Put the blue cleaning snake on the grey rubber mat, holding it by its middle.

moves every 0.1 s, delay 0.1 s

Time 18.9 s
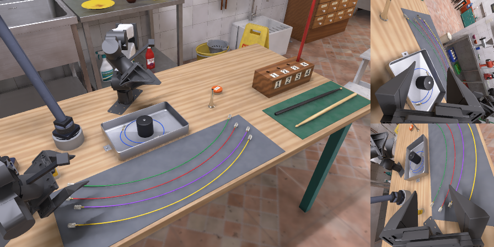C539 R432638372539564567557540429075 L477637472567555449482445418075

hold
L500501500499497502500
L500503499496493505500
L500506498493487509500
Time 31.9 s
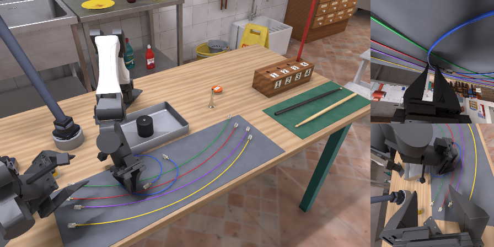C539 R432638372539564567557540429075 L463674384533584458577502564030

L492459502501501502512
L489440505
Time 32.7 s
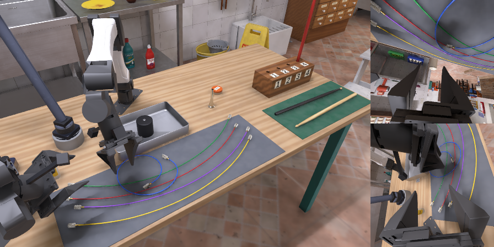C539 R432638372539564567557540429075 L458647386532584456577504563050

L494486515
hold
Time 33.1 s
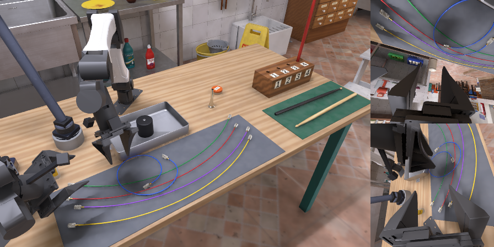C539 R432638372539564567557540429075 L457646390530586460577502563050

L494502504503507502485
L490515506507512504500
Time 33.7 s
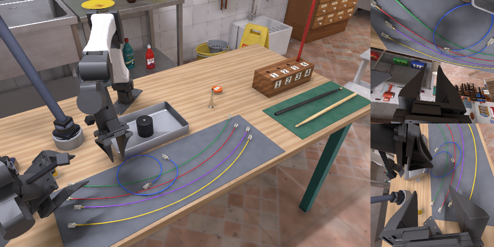C539 R432638372539564567557540429075 L454649392523590462585501553028

L488564512513515507500
L492555507508511505500
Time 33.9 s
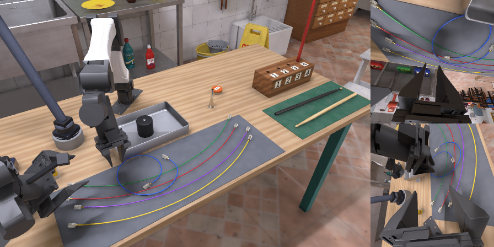C539 R432638372539564567557540429075 L452658394517594469589500546028

L496545500
L499536495
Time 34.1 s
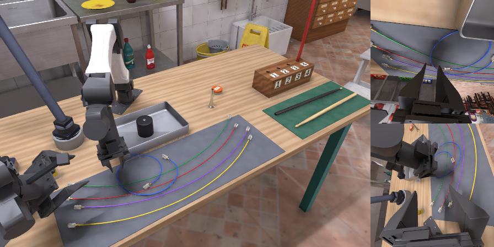C539 R432638372539564567557540429075 L450666396513595473591500542028

L500530494
L501528495
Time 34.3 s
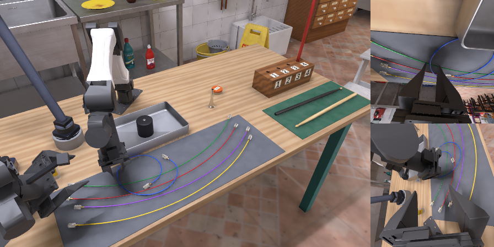C539 R432638372539564567557540429075 L450670396512596473591500540028

L501528497
L501528498
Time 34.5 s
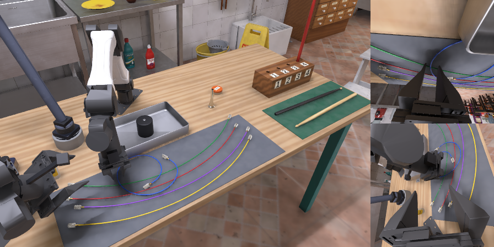C539 R432638372539564567557540429075 L450672395512595472592500540028

L501529499501501501472
L501529499
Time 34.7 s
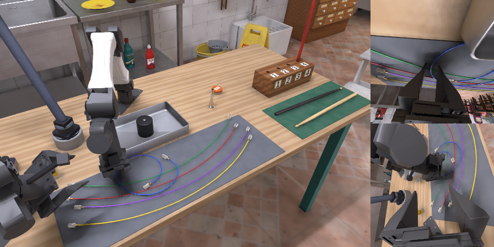C539 R432638372539564567557540429075 L450673395512595472592501540028

L503530501
L504531503
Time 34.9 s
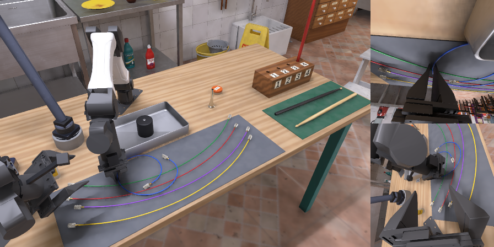C539 R432638372539564567557540429075 L449674394511595470592502539001

hold
hold
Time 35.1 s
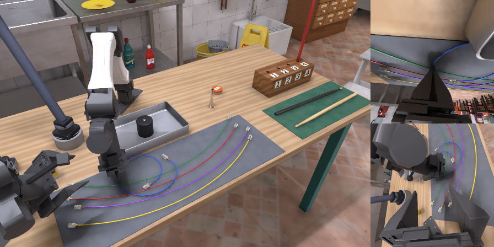C539 R432638372539564567557540429075 L449674394511595470592502539000

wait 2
L503519504
L503508505
L503496505
L504485504
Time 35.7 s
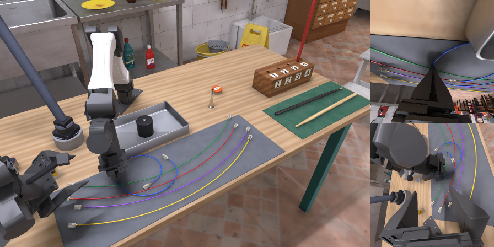C539 R432638372539564567557540429075 L450674394511595470592502539000

L505477501503501500500
L507473496502503500500
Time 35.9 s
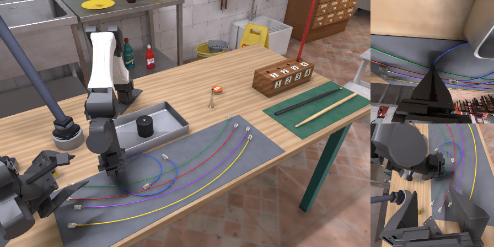C539 R432638372539564567557540429075 L450672394510595471592502539000

L511477490501505500500
L513487488502508500500
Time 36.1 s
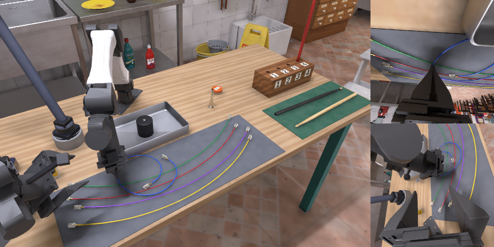C539 R432638372539564567557540429075 L451666392511595469593502538000

L513502488503509500500
L512516489505511501500
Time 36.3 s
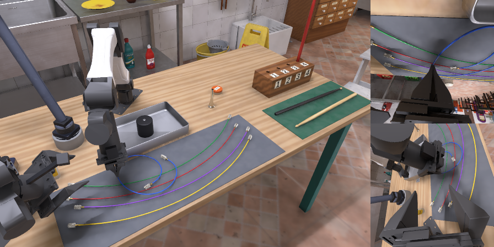C539 R432638372539564567557540429075 L453663389511594467594502535000

L510526492506510501500
L508529493505509501500
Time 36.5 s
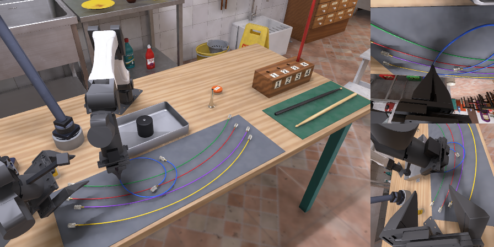C539 R432638372539564567557540429075 L454666388509595469595501531000

L507528494503507501500
L505524494501506501500
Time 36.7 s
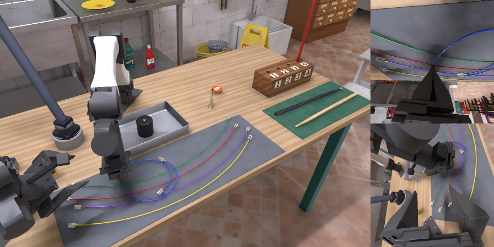C539 R432638372539564567557540429075 L455670388508596472596500528000

L504521492
L503519493
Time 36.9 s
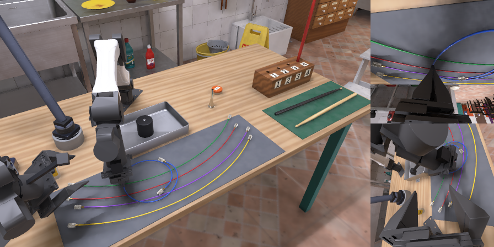C539 R432638372539564567557540429075 L456672386507595471597501526000

L502518495
hold
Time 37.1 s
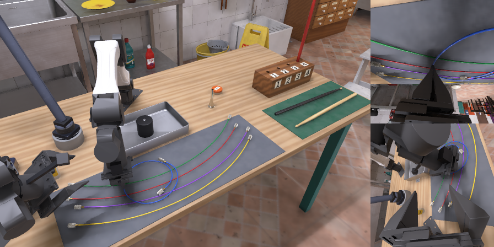C539 R432638372539564567557540429075 L456672386507595469597501525000

hold
hold
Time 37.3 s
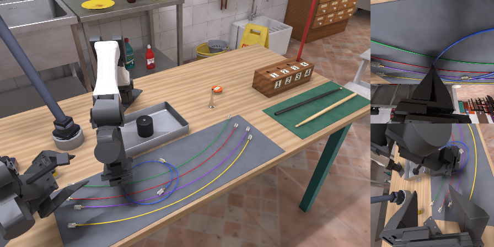C539 R432638372539564567557540429075 L456673385507595469597501525000

hold
L500514502502501501513
L500512502502501501517
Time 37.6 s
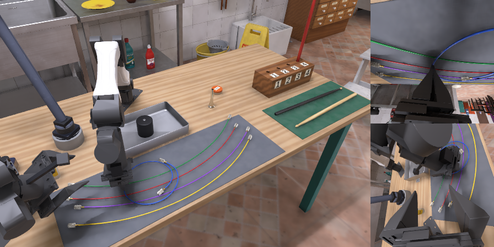C539 R432638372539564567557540429075 L456673385507595469597501525000

L500501502
L500487502502500501511
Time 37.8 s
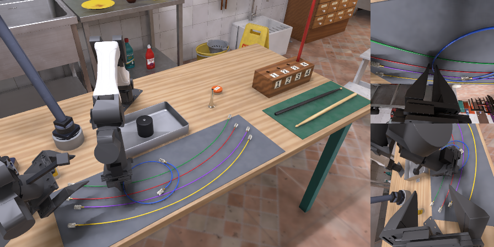C539 R432638372539564567557540429075 L456673385507595469597501525017

L499471504501500500500
L499454504497499500514
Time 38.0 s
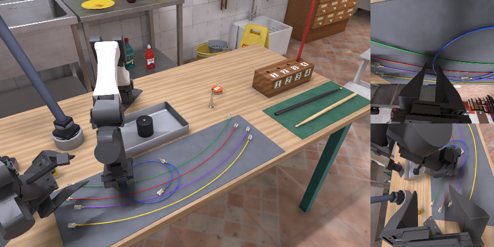C539 R432638372539564567557540429075 L456671385507595470597501525028

L498440509491497498500
L496427516486494496508
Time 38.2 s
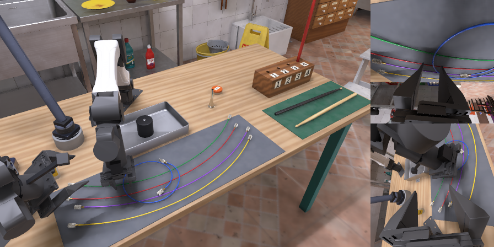C539 R432638372539564567557540429075 L456667386507595469597501525042

L494417521480493494500
L492418524479492493500
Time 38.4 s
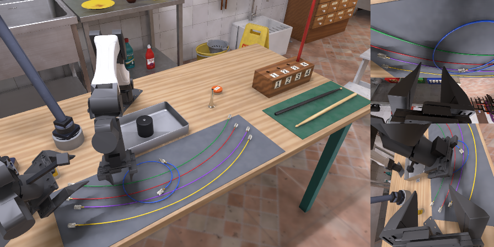C539 R432638372539564567557540429075 L456659388509593464596501527050

L492435520481492494500
L493455516485493495500
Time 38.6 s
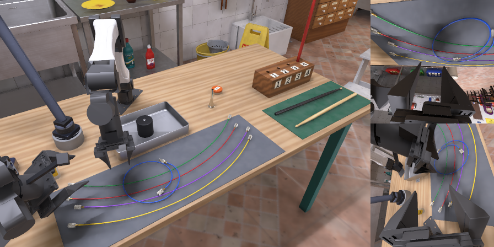C539 R432638372539564567557540429075 L454646392513588455596501529050

L497478510
hold
